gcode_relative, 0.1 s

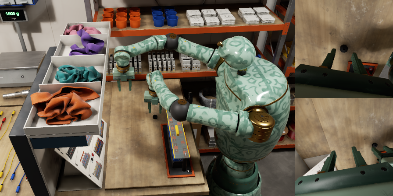R 624 -219 179, 0 0 -100, -100 -1 0, 46. L 466 -143 74, 0 0 -100, -99 12 0, 46. Base. Camera 558 1042 1077, -3 -79 -61, -100 6 -2

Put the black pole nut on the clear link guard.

T2 G91 G1 X-0.4 Y-0.4 Z-0.5
